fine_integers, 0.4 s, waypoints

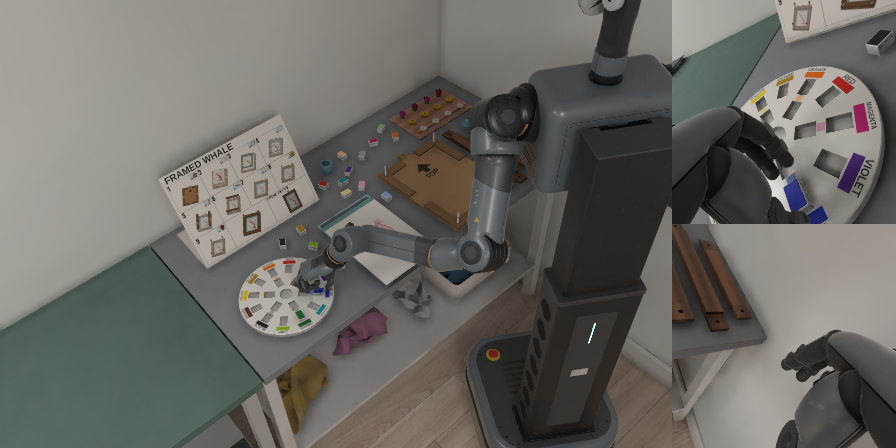R 292 -172 940, 1 1 -100, 92 -39 1, 96, tips 17 -13 122, 29 106 123, 6 107 125, -18 107 121. L 91 671 844, 0 -1 -100, -15 -99 1, 42, tips 17 -18 123, 26 -78 125, 6 -76 125, -13 -40 66. Base. Camera -1047 619 2252, 69 -1 -72, -12 -99 -10
29157,-17152,93985,26201,17316,192,9600,1686,-1272,12193,2906,10598,12349,560,10702,12460,-1797,10682,12107,9065,67143,84358,31274,-2340,-39,4199,1652,-1834,12344,2634,-7759,12453,560,-7608,12466,-1308,-3983,6593,0,0,0

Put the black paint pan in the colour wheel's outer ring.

29158,-17161,93982,26203,17316,195,9600,1682,-1267,12195,2905,10593,12351,560,10697,12462,-1797,10676,12109,13447,69016,85940,31323,-1797,-13,3365,1753,-2178,12344,2606,-7457,12553,560,-7161,12467,-1312,-3982,6725,0,0,-1
